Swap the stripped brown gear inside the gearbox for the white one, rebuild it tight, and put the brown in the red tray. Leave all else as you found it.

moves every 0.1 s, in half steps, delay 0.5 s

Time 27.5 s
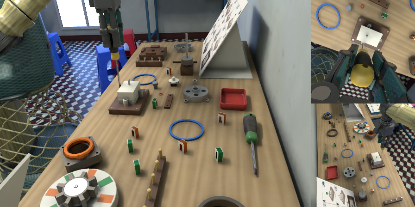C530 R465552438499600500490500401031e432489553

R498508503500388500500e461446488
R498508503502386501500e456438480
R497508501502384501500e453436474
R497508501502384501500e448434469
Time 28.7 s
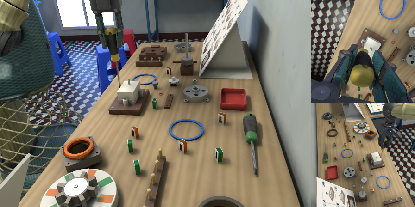C530 R464553440502600496598499521031e409461542

R497510496503382502500e432454396
R497510496503382502500e435462391
R499510497503384502500
R499510497503384502500
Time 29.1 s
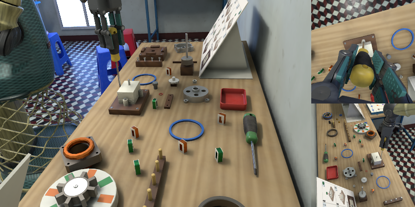C530 R463553439503600497549501587031e395448528

R501510498503384502500
R501510498503384502500e445496380
R501510498503388502500e466504413
R502510501503394502500e487506449
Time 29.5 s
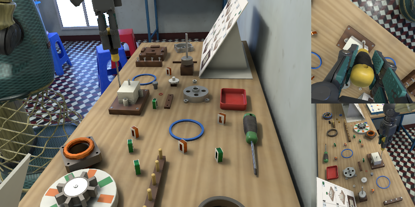C530 R463553438503600499465502594031e381439507

R501510503503428502500e502504476
hold
hold
hold
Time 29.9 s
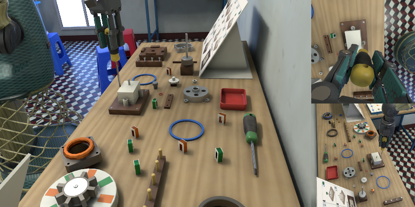C530 R464553438503600500407502536031e369437486

R497498501501504503500e513500526
R497486501499518502500e524498557
R496484503499556502500e541500587
R495488504498594503500e555506603
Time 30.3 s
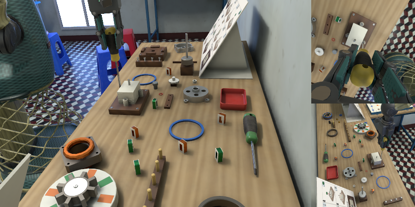C530 R464553438502600501400502506031e369438483

R497498505499610502500e562516607
R498500503499614502500
R496498503500614500500e566532600
R498498503498614499500
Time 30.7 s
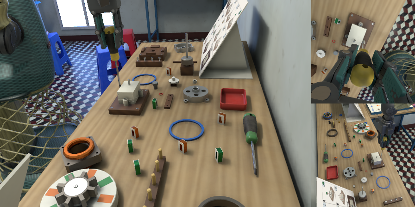C530 R463551438502600502403502525031e373437494

R500500504499614502500e568544592
R500500504499612502500
R501500503500602500500e549540559
R499498502500594500500
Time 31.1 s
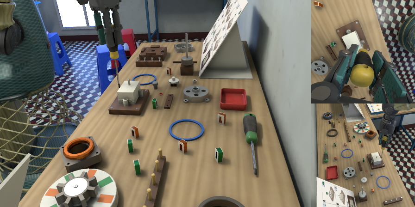C530 R463551438502600501454501589031e386442516

R499498502500594500500
R503500504500602500500e559556555
R503500504500610500500
R503500502500614500500e562566548
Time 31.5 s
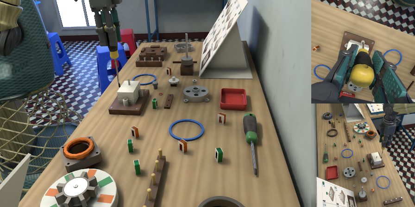C530 R463551439502600499533500594031e399451533

R503500499500614500500
R504500500500614500500e555566533
R504498500500616500500
R503498499500616500500e552566522
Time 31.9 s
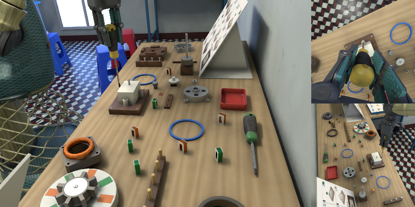C530 R463551440501600499589499545031e410462544

R502500497500614500500
R502502497500614500500e544562511
R502500497500614500500e542562507
R501500498500612500500e538558505
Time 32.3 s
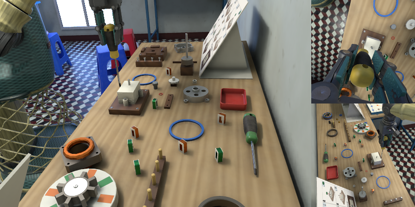C530 R464550440500600499592499462031e422476552

R501500498500592500500
R501500498500550500500e516524500
R500498500
hold
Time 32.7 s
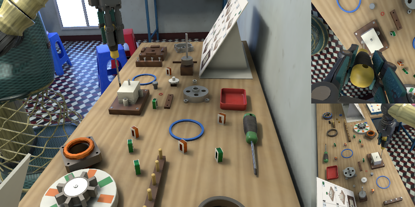C530 R464551439499600499532500405031e432490555

hold
R499500502501500498500
hold
R497498501
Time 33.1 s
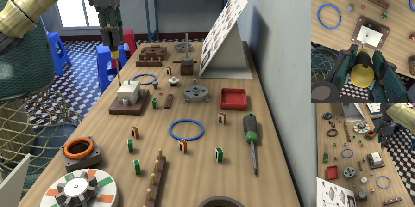C530 R465551439499600500489500401031e436496555

R497500501
R497508501500496500500
R499516502500488500500
R499514502500454500500e493488501
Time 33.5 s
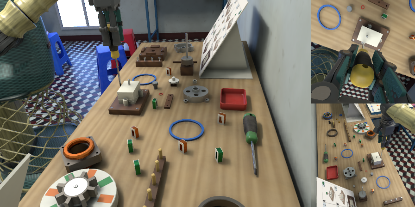C530 R465551439500600501489501401031e436495555

R501504503499416502500e479466497
R498500503500394500500e467448493
R498500503501388498500
R499500502503386499500e459438484
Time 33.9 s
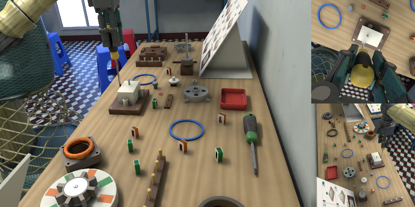C530 R464553439500600501493501400031e435495555

R499502502502386501500
R499502502502386501500e454438477
R496502503503386499500
R496502500503386499500e449434465
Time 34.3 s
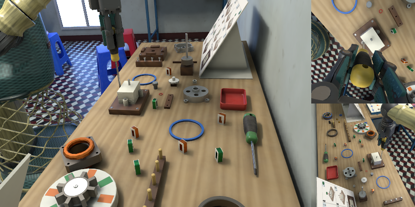C530 R464553439500600499561499420031e429486554

R496502500503384499500
R497502501502384501500e446434454
R497502498502386501500
R497502498503386499500e438436438
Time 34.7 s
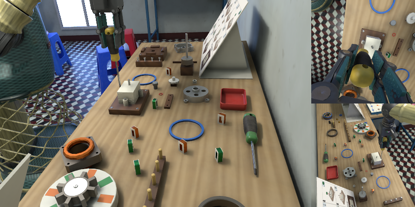C530 R464553440500600498600499493031e419473550

R495502497503386499500
R497502496503386499500
R499502497503386499500e434446413
R500504496504386500500
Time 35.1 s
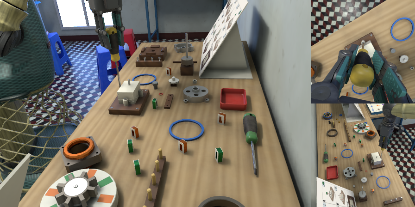C530 R463553440501600498570501571031e408459540

R499504497503386499500
R499504497504386500500e431466393
R499504497504386500500
R503504499503386502500e440482385
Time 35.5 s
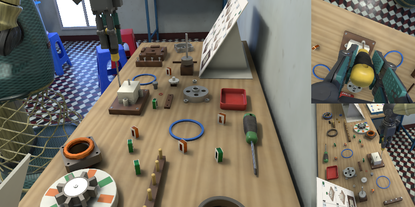C530 R463553439502600498492502600031e394447525

R503504499503386502500
R501504498504418500500e462496415
R498504499504466500500
R499504502502494501500
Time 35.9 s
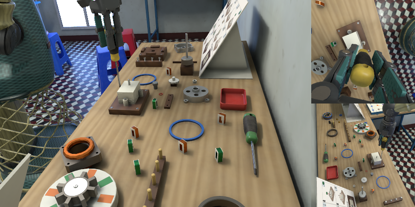C530 R463553438502600499419502559031e379439504

hold
hold
R498498499502506501500
R498488499502514501500e509500525
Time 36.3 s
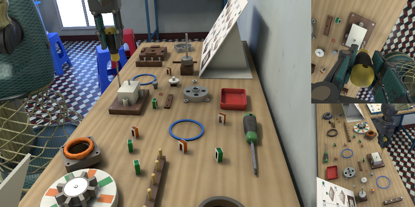C530 R464552438502600501400502505031e371437488

R497484501501536503500e532502566
R496490503499562502500e544506586
R498498503497578501500e546512585
R496500500500594500500
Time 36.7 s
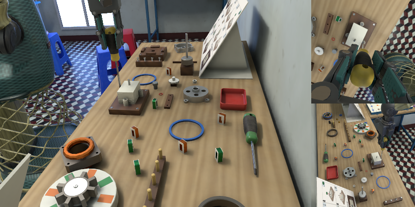C530 R464552438502600501400502505031e371437488

R495498502500608500500e561526596
R497498505499612502500
R501498507499612502500e570542596
R498498503500604500500
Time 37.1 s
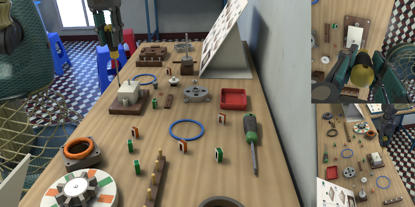C530 R463551438502600501410501544031e379439504

R499498502500594500500
R499498502500592500500
R501500503499602502500
R501500503499610502500
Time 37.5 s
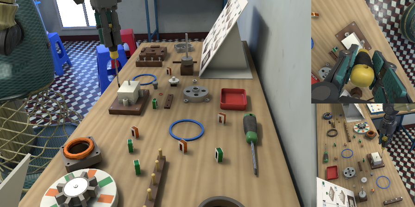C530 R463551439502600500471501596031e392445524

R503500504500614500500e560562556
R503498504500614500500
R503500502500614500500e558566544
R503500502500614500500
